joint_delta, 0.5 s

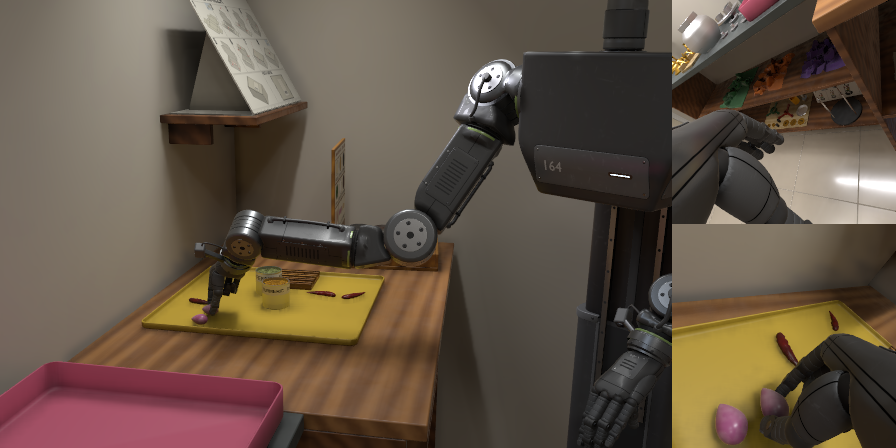R joints 33 4 51 70 -52 -67 74, 466 -582 26, 24 -11 -97, -40 -92 0, 10, tips 13 23 105, 13 55 106, 6 37 58, -9 34 52, -18 33 47. L joints -7 54 -58 135 -16 -67 68, 268 150 3, 0 0 -100, -98 18 0, 81, tips 13 10 103, 18 -89 104, 3 -90 105, -11 -90 102, -24 -88 86. Torso joints 832. Base. Camera 1141 583 521, -63 -74 -24, -76 65 0

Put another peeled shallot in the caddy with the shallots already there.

R413451516765552442330490t501509498i501492498m500500497r500501497l500501498 L500500500500499500500500 B500500500
